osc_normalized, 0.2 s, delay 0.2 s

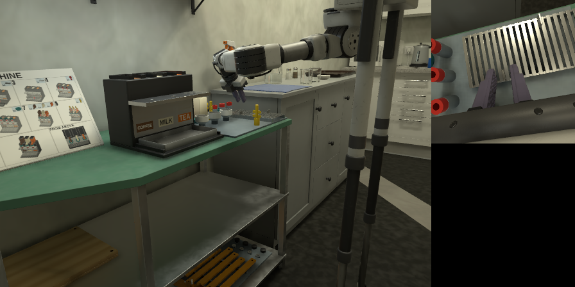R 688 -39 898, -1 -57 -82, -100 0 1, 22. Base. Camera -147 1172 1103, 61 -74 -27, -78 -63 -3

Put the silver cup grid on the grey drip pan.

[0.000, 0.000, 0.000, 0.000, 0.000, 0.000, 0.60, 0.000, 0.000, 0.000]
